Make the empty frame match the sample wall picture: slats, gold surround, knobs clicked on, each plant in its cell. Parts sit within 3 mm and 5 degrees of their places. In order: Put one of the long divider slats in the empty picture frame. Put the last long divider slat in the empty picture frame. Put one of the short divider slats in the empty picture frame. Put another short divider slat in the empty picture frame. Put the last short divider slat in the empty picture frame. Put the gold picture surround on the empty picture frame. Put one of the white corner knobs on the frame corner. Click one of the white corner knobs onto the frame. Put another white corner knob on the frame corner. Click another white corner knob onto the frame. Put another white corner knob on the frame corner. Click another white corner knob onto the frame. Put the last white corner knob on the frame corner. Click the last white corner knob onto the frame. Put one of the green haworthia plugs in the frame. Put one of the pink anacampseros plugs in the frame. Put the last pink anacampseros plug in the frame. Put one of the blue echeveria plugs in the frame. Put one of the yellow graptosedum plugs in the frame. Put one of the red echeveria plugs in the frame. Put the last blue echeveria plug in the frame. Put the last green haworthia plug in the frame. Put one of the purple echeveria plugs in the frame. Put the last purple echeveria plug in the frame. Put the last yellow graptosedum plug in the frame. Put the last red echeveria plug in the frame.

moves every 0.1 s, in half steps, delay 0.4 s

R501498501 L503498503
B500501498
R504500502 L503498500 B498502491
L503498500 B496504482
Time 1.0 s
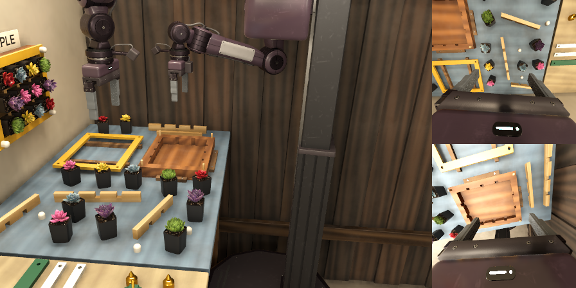C524 R471602585500600500521500598110e554573611 L430587495500600500479500402110e478490447

B495507473
R504498502 B493509464
B492511456
B491512449
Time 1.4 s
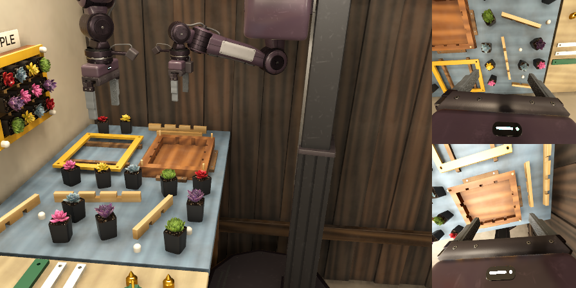C524 R472602586500600500524500597110e557573610 L429587498500600500476500403110e476490448

B490514443
B488516437
B487517431
B487518427
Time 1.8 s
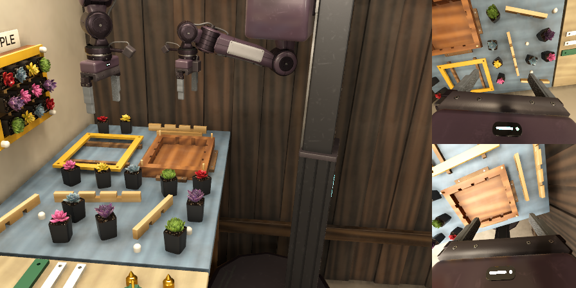C524 R482602592500600500539500592110e566573604 L425587512500600500461500408110e465490454

B487519425
B486520422
B486520420
B486520420
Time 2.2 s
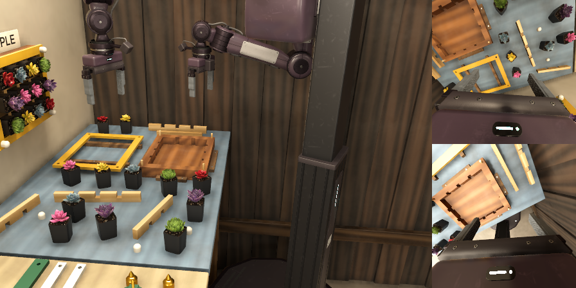C524 R496602599500600500558500582110e581573593 L423587533500600500442500418110e450490468

B486520422
B486519424
B487518426
B488518429
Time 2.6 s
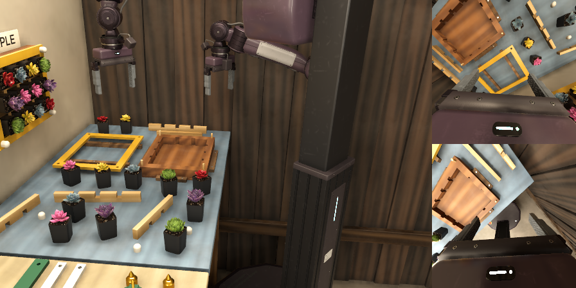C524 R511602603500600500574500567110e594573576 L425587554500600500426500433110e436490487

B488517434
B489515440
B490513447
B492511454
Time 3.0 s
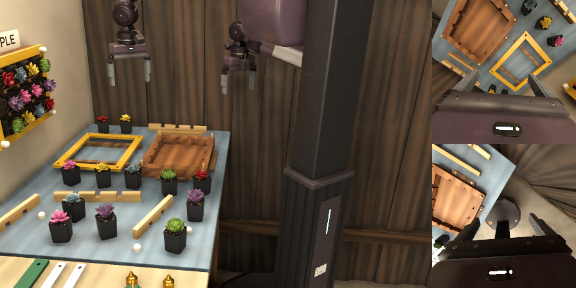C524 R529602603500600500589500546110e602573558 L434587577500600500411500454110e428490507

B493509461
B494507469
B495505478
B497503487
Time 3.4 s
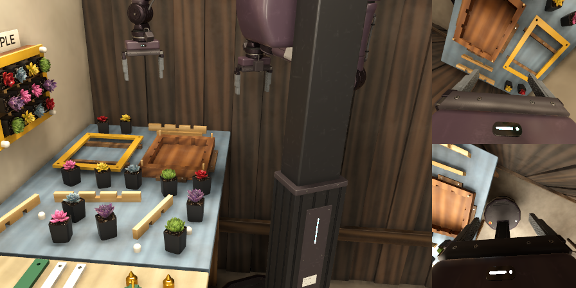C524 R540602600500600500595500532110e605573544 L443587590500600500405500468110e425490523

B499502495
hold
hold
hold
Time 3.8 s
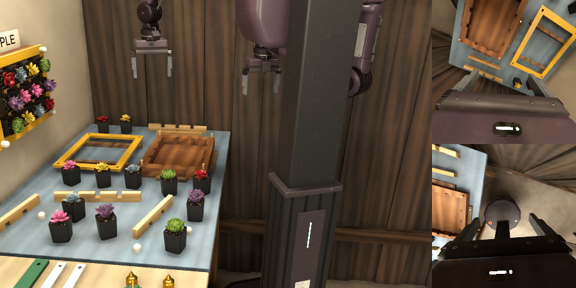C524 R545602599500600500597500526110e606573537 L446587595500600500403500474110e425490530

hold
hold
hold
hold
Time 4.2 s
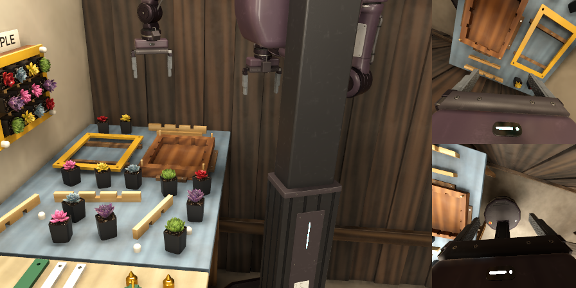C524 R544602599500600500597500526110e606573537 L446587595500600500403500474110e425490530

hold
hold
L504498499500504500500
L507496502500512500500
L511496503500522500500
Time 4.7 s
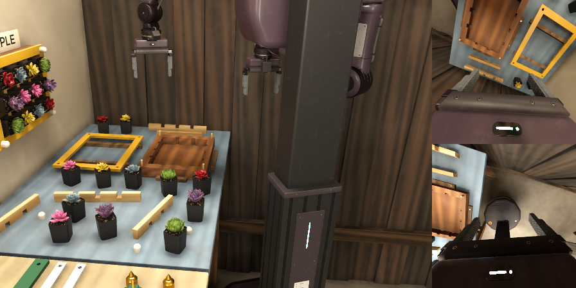C524 R544602599500600500597500526110e606573537 L446587595500600500403500474110e425490530

L515494507501532501500
L518494510501542501500
L522494512499552501500e507502521
L525494515499558501500e508506526
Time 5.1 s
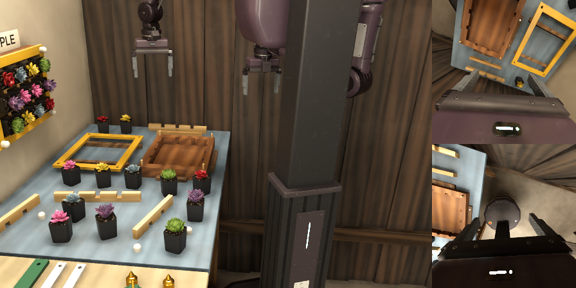C524 R544602599500600500597500526110e606573537 L447587595500600500401500486110e425490530

L528494515500564500500e508504523
L532492516500570500500e509500524
L534492515500574500500e512506530
L536492515500576500500e513506531
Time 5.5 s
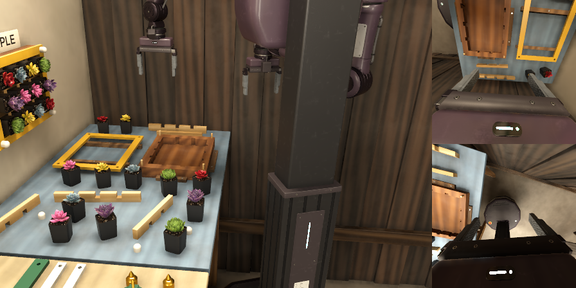C524 R544602599500600500597500526110e606573537 L452586599499600500404500528110e427490534

L536494515500574500500e512502527
L536494515500572500500e515502530
L535492513500570500500e512500524
L532494511500564500500e511502520
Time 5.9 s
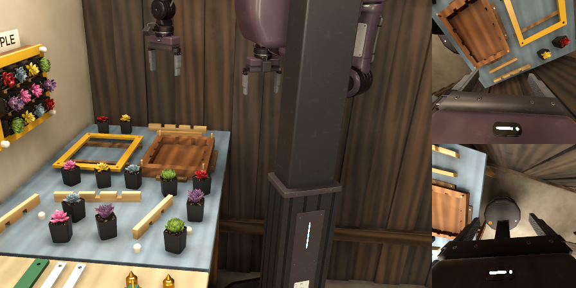C524 R544602599500600500597500526110e606572537 L458585602500600500429500570110e429491540

Re497502503 L530494508500558500500e511506520
L527492508500550500500e508502517
L523496503500538500500e510502516
Re496500501 L518498502500528500500e505504511
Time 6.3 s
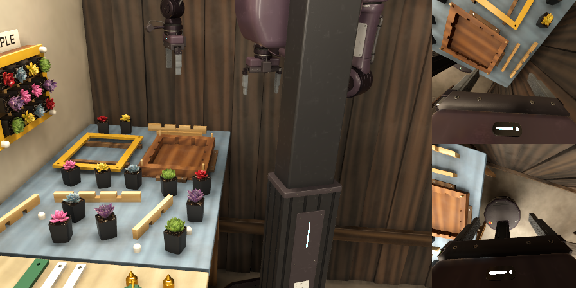C524 R544602599500600500597500526110e606574537 L466584606500600500480500598110e431491545

L513498502500518500500
L506498500500508500500
hold
hold
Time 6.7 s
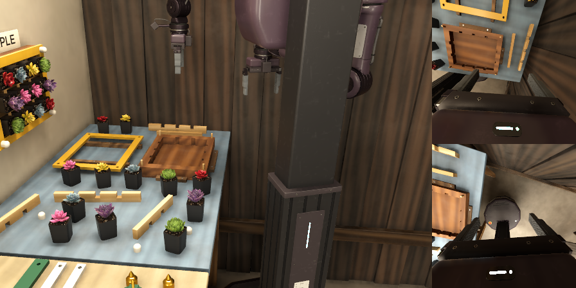C524 R544602599500600500597500526110e606574537 L470583607500600500506500600110e433492548

hold
hold
hold
L506498497
hold
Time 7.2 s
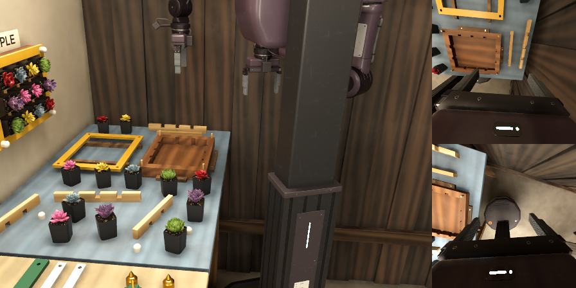C524 R544602599500600500597500526110e606573537 L470583607500600500509500600110e433492548

L504496496
hold
hold
R504498499 L503500500500500500460
R511498497500504500500 L501508504500500500460
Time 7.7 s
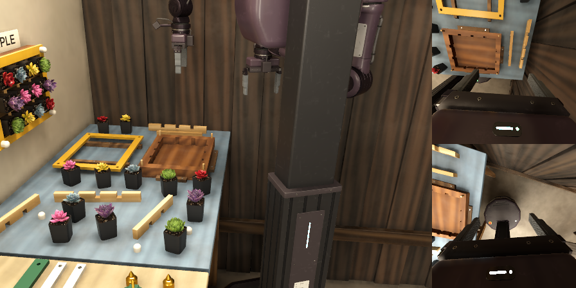C524 R544602599500600500597500526110e606573537 L471583607500600500509500600110e433492548

R521496496500510500500 L500518508500500500460e510496513
R540492495500520500500e520500486 L497540523e518500527
R560488493500530500500 L494560539500500500460e523518539
R571488493500534500500 L490572551501500501460e530530546
R574490493500536500500 L488574556503500500462e536544546
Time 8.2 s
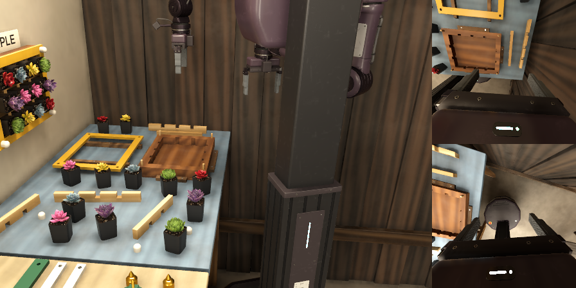C524 R546602599500600500597500522110e607574537 L470585608500600500509500600107e434491549

R572488492500538500500 L485568562e541552546
R572486492500538500500 L483564566e553550549
R574486490500536500500 L485562562e561544549
R572486492501536499500 L486554555
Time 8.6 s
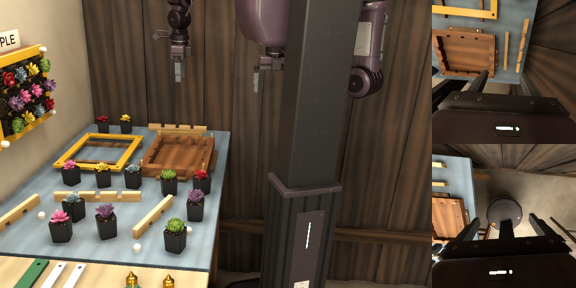C524 R558600598500600500600500501110e615572530 L468598617500600500509500600057e441498558

R572488492501536499500 L492538535
R574488490500536500500 L495522515
R572488489500538500500 L498508504
R571486490499538499500
